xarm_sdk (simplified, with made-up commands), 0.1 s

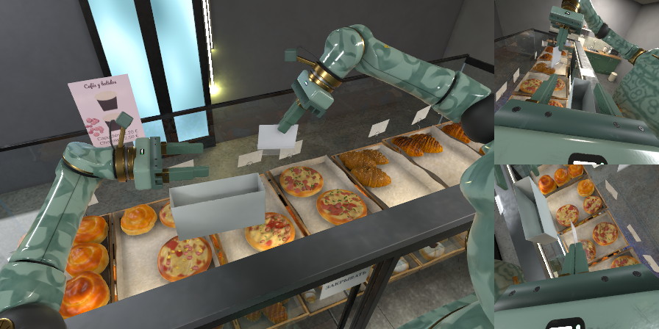R 545 -29 162, 14 57 -81, 97 -25 -2, 0. L 499 179 163, -12 -98 -14, -99 11 2, 70. Camera 12 252 537, 73 -26 -63, -36 -93 -3
right.set_servo_cartesian([545.3, -29.2, 162.2, -178.8, -36.0, 74.5])
right.set_gripper_position(0)
left.set_servo_cartesian([498.9, 178.8, 163.2, 170.4, -81.7, -87.1])
left.set_gripper_position(541)

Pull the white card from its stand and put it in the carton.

right.set_servo_cartesian([514.0, 13.1, 187.4, -178.2, -38.0, 78.2])
left.set_servo_cartesian([498.8, 178.7, 163.3, 170.5, -81.7, -87.2])
